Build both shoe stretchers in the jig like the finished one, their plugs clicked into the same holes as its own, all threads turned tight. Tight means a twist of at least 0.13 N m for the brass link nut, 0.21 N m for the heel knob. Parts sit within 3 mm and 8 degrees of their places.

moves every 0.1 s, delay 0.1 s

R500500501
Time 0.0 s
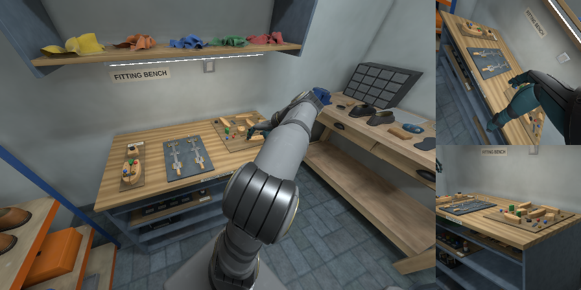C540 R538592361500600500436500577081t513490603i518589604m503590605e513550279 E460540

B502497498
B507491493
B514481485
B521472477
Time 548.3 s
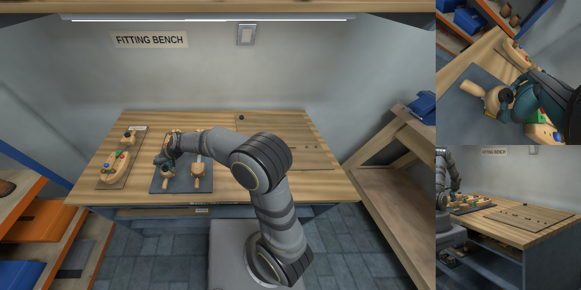C549 R442642338501600500405501532014t513520590i515557591m506537555e517555286 E500549

R500500499501543500500
R499501499501543500500e467506456
R499501499501545500500
R499500500501550500500
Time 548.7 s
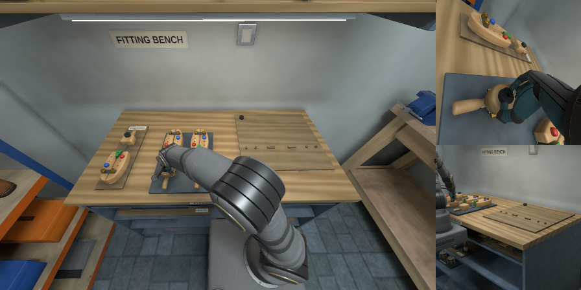C549 R443642338501600499437502578014t513520590i515557591m506537554e508555271 E500549

R499499500501555500500
R499499501502558500500
R498499501502559499500
R498499500501559499500
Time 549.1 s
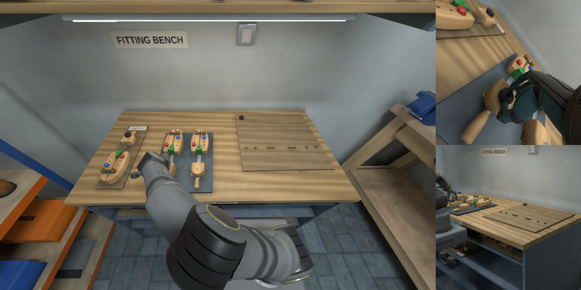C549 R443642338500600499498501600014t513520591i515557591m506537554e493564257 E500549

R499500500501559499500t503506497m500501499
R499500501501559500500
R499500501501554499500
R500500501500536499500
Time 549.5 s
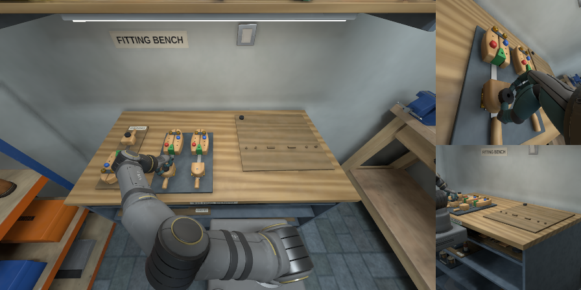C549 R443642337500600500566500575014t512520591i514557591m506538553e481580260 E500549

hold
R501500501499505500500
hold
R501500502500500500500
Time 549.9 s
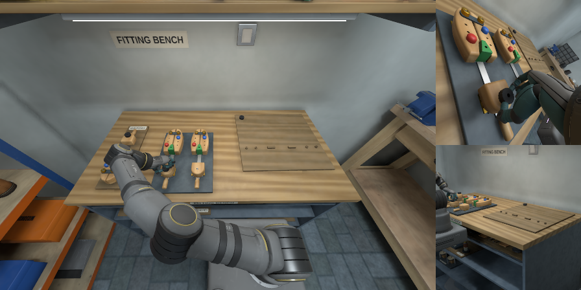C549 R443642337500600500586500550014t513521590i514557591m506538553e478587267 E500549

hold
hold
R501500501
hold
hold
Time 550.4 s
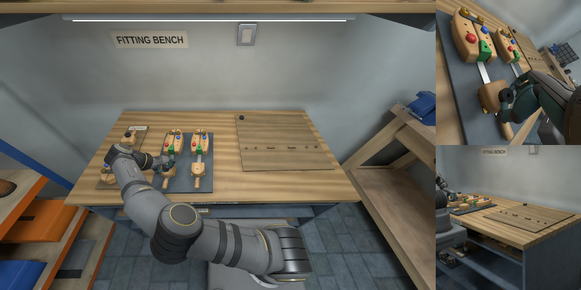C549 R443642337500600500586500550014t513521590i514557591m506538553e478587267 E500549

hold
R500500502t502504499i501494498
R500500503500499500500t501502499i500498499
R500500503500498500500t500499500i500501500
R501500503500493500500i500501500
R501500503499476500500t500498500i500502500
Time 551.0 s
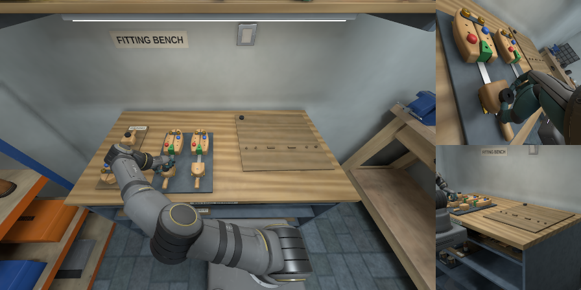C549 R443642337500600500586500552016t513520591i514558592m506538553e478587267 E500549

R501499503499458500500t500497500i500502500
R501499502500445499500t500496500i500504500
R501499501500442500500t500496500i500503500
R500500500500441500500
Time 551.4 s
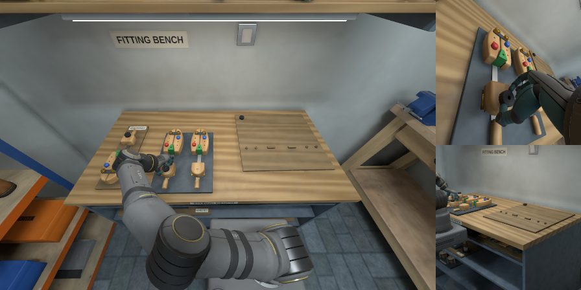C549 R443642338500600500549500587021t513516591i514562592m506538553e482578259 E500549

R500500501500441500500t501500500m500499504
R500500501500441500500m500500505
R500501501500442501500m500500505
R500499501500446501500m500500505
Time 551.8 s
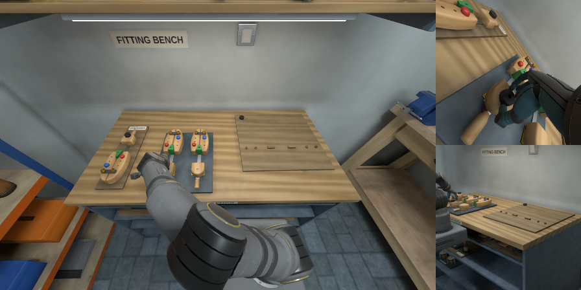C549 R443643338501600499476501597023t513515591i514563592m506538557e495562259 E500549

R500498501500452501500i499501500m500499504e540481546
R500498501500455501500m500499503e534490543
R500498501500456501500
R500498502499456501500m500500501
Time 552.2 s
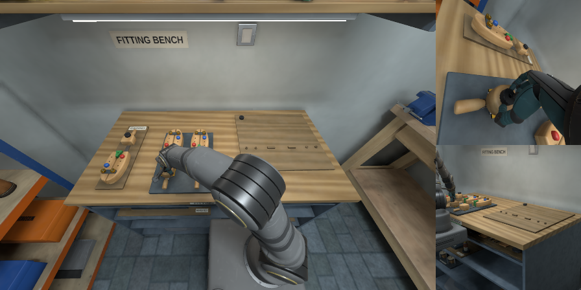C549 R442643337501600500425501566022t513515591i513563591m506537561e510554274 E500549

R499497502499453501500
R498498501498448501500
R498498500498443501500e503522541
R499499500498441501500
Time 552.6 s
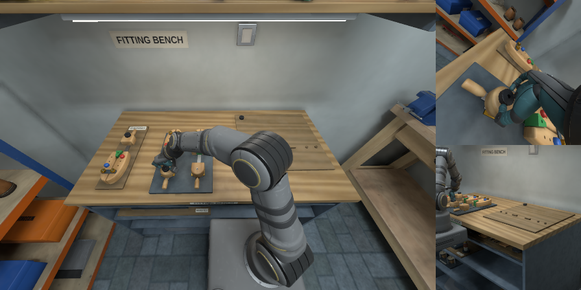C549 R442642338502600501401501510022t513515591i513563591m506537562e518556289 E500549

R500500500498441501500
R501500500498441501500
R502500500499441500500
R501500499499441500500
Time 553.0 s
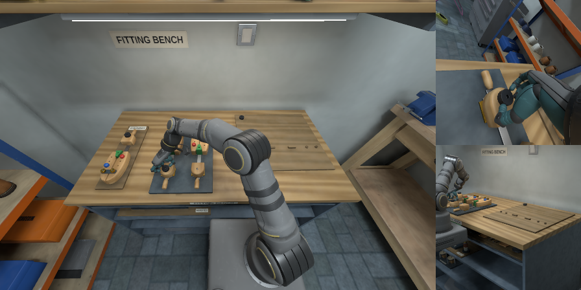C549 R441642337500600500420500439022t513515591i513563591m506537562e515568303 E500549

R502500499499455500500
R502500499499475500500
hold
hold
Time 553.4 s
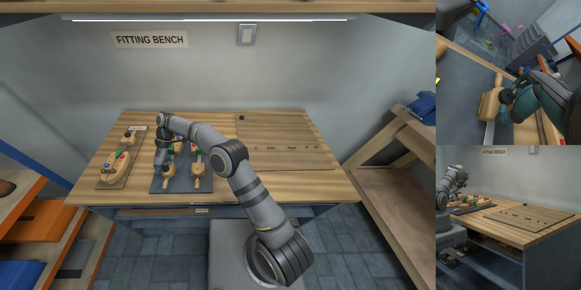C549 R442642337500600500459500409022t513515591i513563591m506537562e506583310 E500549

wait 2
Rt500501500i500499500
Rt501505500i501495500
hold
R500500500500501500500i501495500
R500500500500502500500t500502500i500495500
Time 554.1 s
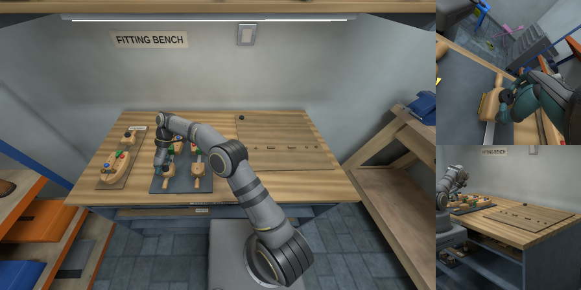C549 R442642337500600500459500409017t514518591i514560591m506537562e506583310 E500549

R500499500500503500500t499497500i500495500
R501499500500507500500t499499500i500499500
R501499501501524500500t500504498i501497498m500500499
R501499502501542500500t500508498i501494497m500500497e524459485
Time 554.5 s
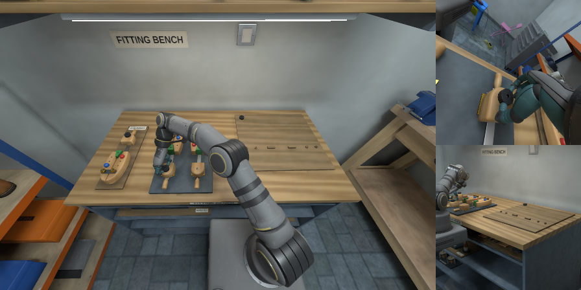C549 R441642337500600500456500410016t514517591i514556592m506537562e507582310 E500549

R502499502500555500500t501508498i501493497
R502499501500558500500t501508498i501491497m500500497
R502499501500559500500m500500497
R502499500500559500500t501508497
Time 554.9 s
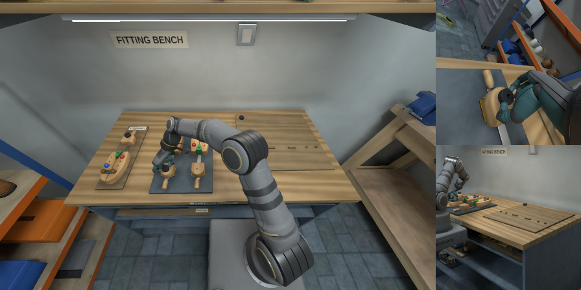C549 R441643337501600500413501451014t513520591i514556591m506537559e515567303 E500549

R502500500500559500500m500500497
R502500500501557500500
R501500500501552500500
R501501499501547500500t501508497m500500498
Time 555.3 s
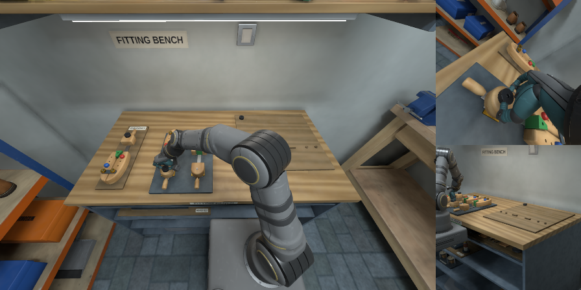C549 R442643338501600500403501523013t514520591i514556592m506537555e518556289 E500549

R500501499500543500500
R500501499500542500500e469503457
R500501499500543500500m500501499
R500501500500546499500
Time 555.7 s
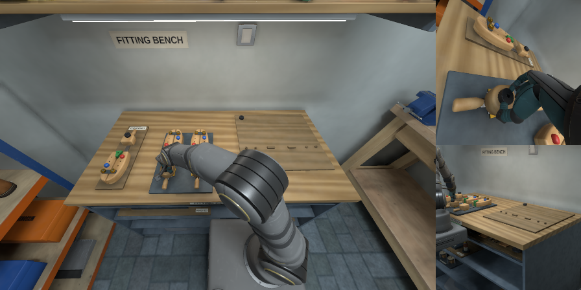C549 R442643338500600499431501572013t514520591i514556592m506537554e510554274 E500549

R500500500501551499500
R499500500501556499500
R499499500502558499500
R499499500501559499500
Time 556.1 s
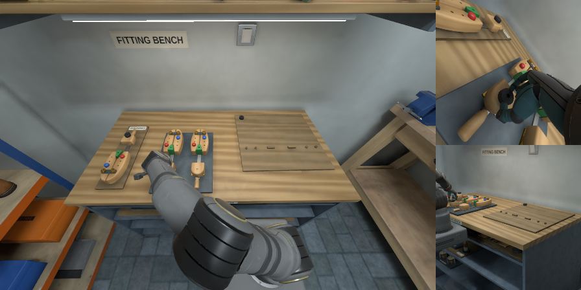C549 R443643338500600499487501599014t513520591i514556592m506538553e495562259 E500549

R499499500501559499500
R499500501501559499500
R498500501500559499500
R499500501500547498500
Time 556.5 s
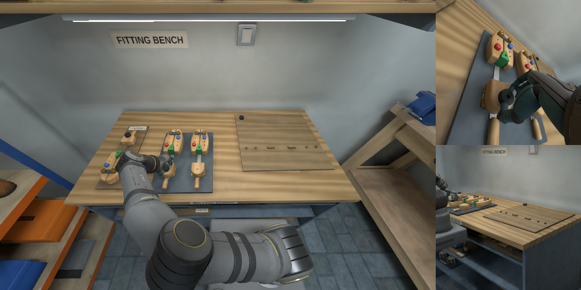C549 R443642337499600500558501582014t512520591i514556592m506538553e482578258 E500549

R500500501499528498500
R500500500
hold
R500500501
